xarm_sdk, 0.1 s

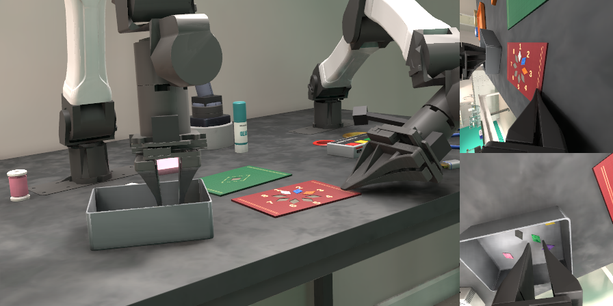R 363 -347 27, 8 -6 -99, 55 83 -1, 20. L 431 -91 11, -23 -79 -57, 17 55 -82, 0. Camera 947 -734 236, -75 62 -21, 65 76 -5
right.set_servo_cartesian([362.9, -346.5, 27.3, -179.7, 5.8, 146.6])
right.set_gripper_position(227)
left.set_servo_cartesian([431.0, -90.6, 10.6, -124.8, 0.4, 163.4])
left.set_gripper_position(0)

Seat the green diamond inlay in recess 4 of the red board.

right.set_servo_cartesian([363.2, -346.9, 20.8, -179.6, 5.7, 146.6])
left.set_servo_cartesian([431.2, -90.6, 10.6, -124.8, 0.4, 163.4])
